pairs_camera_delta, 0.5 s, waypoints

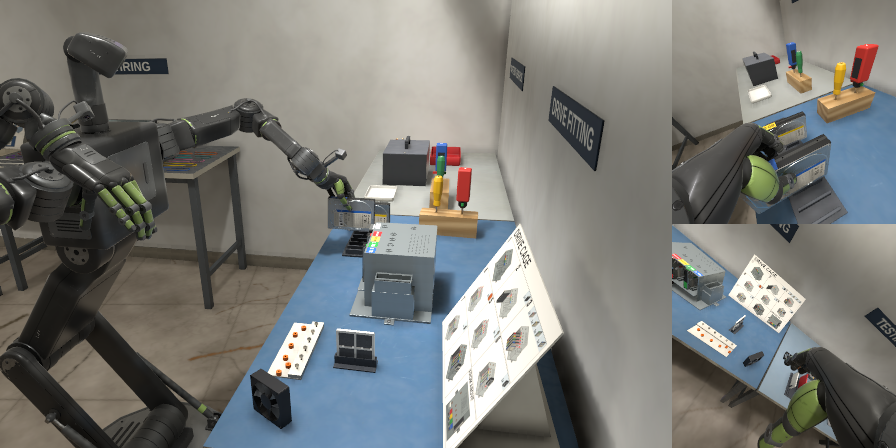R -355 3 827, 2 93 37, 98 6 -21, 96, tips 15 -12 123, 21 106 124, 4 106 125, -13 107 122, -28 104 102. L 44 -58 1593, 46 86 23, -29 39 -87, 14, tips 16 -33 124, 22 -62 125, 4 -60 126, -12 -59 122, -28 -58 109. Base. Camera 676, -3 -93 -37

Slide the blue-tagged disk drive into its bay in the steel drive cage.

R: position x=+0 y=+0 z=-1 rotation rx=+0.1 ry=+0.0 rz=-0.1 | L: position x=-80 y=+26 z=-165 rotation rx=+1.5 ry=+0.3 rz=+1.8 grip=-14 thumb thumb_x=+0 thumb_y=-30 thumb_z=-13 index index_x=-1 index_y=+17 index_z=-6 middle middle_x=+1 middle_y=+11 middle_z=-4 ring ring_x=+0 ring_y=+4 ring_z=-1 little little_x=+0 little_y=+0 little_z=+0 | base forward=+0 left=+0 turn_left=+0.0
